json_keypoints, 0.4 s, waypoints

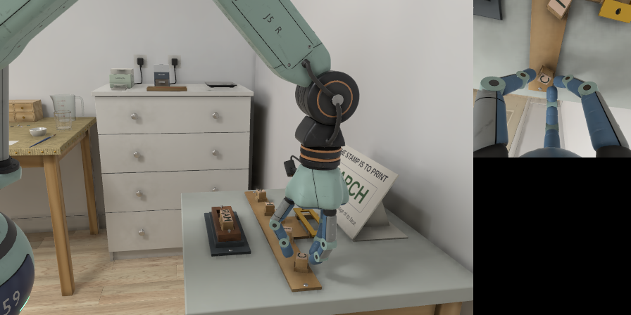R 511 88 41, 0 0 -100, 99 -10 0, 23, tips 0 -36 146, 10 6 146, -10 6 146. Base. Camera 428 -441 351, -7 96 -28, 100 8 2
{"arm": {"points": [511.3, 87.3, 161.1, 489.5, 89.8, 41.2, 532.2, 85.3, 41.0], "thumb": [0.0, -35.8, 146.3], "index": [9.7, 5.5, 146.5], "middle": [-10.0, 5.6, 146.2]}, "base": [0.0, 0.0, 0.000]}

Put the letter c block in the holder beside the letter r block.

{"arm": {"points": [511.2, 87.6, 153.3, 489.7, 90.3, 33.3, 532.5, 85.7, 33.2], "index": [9.1, 5.5, 146.4], "middle": [-9.3, 5.5, 146.2]}}
